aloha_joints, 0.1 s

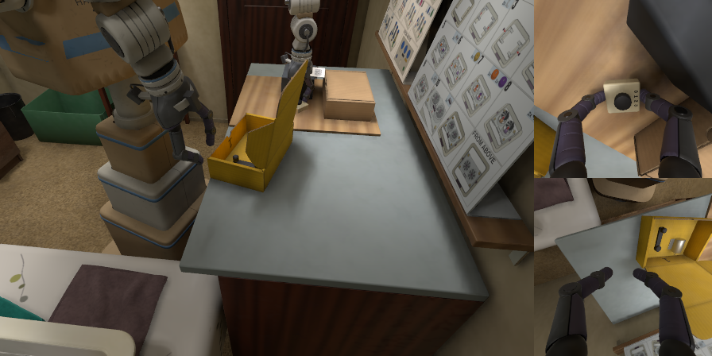R joints 108 41 -104 109 -65 10 66, 414 -205 182, 12 27 -96, -8 96 26, 29, tips 0 -23 146, 0 23 147. L joints 97 32 -128 90 -56 5 33, 412 303 26, 0 0 -100, 42 91 0, 44, tips 0 30 146, 0 -31 146. Torso joints 517. Base. Camera 727 -579 535, -32 67 -67, 90 44 1
[1.700, 0.563, -2.227, 1.574, -0.975, 0.089, 0.577, 0.35, 0.000, 0.030, 0.146, 0.000, -0.031, 0.146, 1.884, 0.716, -1.823, 1.894, -1.140, 0.181, 1.150, 0.23, 0.000, -0.023, 0.146, 0.000, 0.023, 0.147, 0.517, 0.000, 0.000, 0.000]

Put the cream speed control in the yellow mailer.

[1.747, 0.579, -2.212, 1.610, -1.013, 0.107, 0.590, 0.23, 0.000, 0.013, 0.141, 0.000, -0.005, 0.139, 1.884, 0.717, -1.823, 1.895, -1.140, 0.180, 1.150, 0.24, 0.000, -0.024, 0.146, 0.000, 0.023, 0.147, 0.517, 0.000, 0.000, 0.000]
